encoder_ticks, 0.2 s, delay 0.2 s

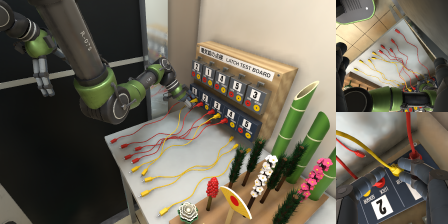R joints 26 8 84 -39 -90 -13, 503 -562 898, 42 -62 -67, 90 17 41, 20, tips 0 -19 145, 12 17 147, -12 18 147. L joints -60 -2 140 -25 -94 -144, 309 -92 1113, 8 -21 -97, 96 -26 13, 126, tips 0 75 145, 12 -74 147, -12 -74 147. Torso joints 727. Base. Camera -282 -404 1370, 83 -4 -56, -5 -100 0
2343,2142,2999,1600,1025,1896,20,0,-19,145,12,17,147,-12,18,147,1366,2026,3639,1767,980,409,126,0,75,145,12,-74,147,-12,-74,147,727,0,0,2048

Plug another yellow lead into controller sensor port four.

2321,2071,3141,1588,959,1858,23,0,-20,145,12,19,147,-12,18,147,1366,2026,3639,1766,980,410,126,0,75,145,12,-74,147,-12,-74,147,727,0,0,2048
